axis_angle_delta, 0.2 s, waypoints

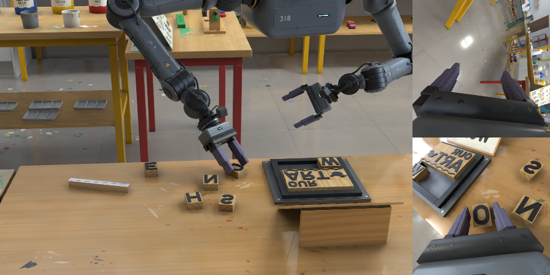R 418 -345 32, 65 36 -67, 49 -87 0, 53. L 115 -42 42, -32 -81 -49, -70 -15 70, 94. Base. Camera 1776 -815 760, -88 25 -41, 28 96 -1

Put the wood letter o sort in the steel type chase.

right position: 0.0 0.0 0.0; rotation: 0.22 -0.05 -0.97 0.3; gripper: 2.8
left position: 0.0 0.0 -0.1; rotation: 0.19 -0.98 0.02 0.5
base: 0.0 0.0 0.0
